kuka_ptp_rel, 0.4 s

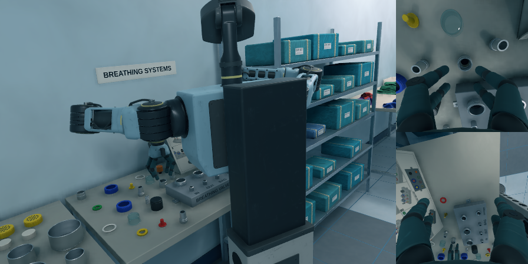R joints 103 61 -89 112 -80 98 45, 434 -242 236, 0 0 -100, -99 -13 0, 112, tips 19 -66 131, 19 66 131, -19 66 131, -19 -66 131. L joints 92 44 -108 110 -94 75 -13, 432 151 69, 0 0 -100, 18 -98 0, 45, tips 19 31 131, 19 -31 131, -19 -31 131, -19 30 131. Torso joints 725. Base. Camera -654 402 525, 90 -36 -25, -39 -92 -9

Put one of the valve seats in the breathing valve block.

L: PTP_REL {A1 -0.56, A2 -1.44, A3 0.00, A4 -0.32, A5 -0.43, A6 -0.28, A7 1.25}
